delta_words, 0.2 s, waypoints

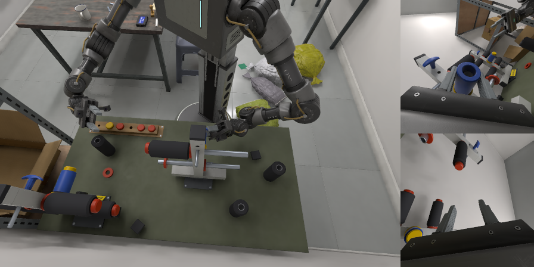R -377 591 350, 68 -39 -62, 28 -64 71, 52. L -1 653 335, -81 -46 -36, -50 86 3, 46. Base. Camera 884, 0 89 45, 100 0 0

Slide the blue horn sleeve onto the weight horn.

R right 0 L left 2 near 18 tipaway 0 close 10 B500500500
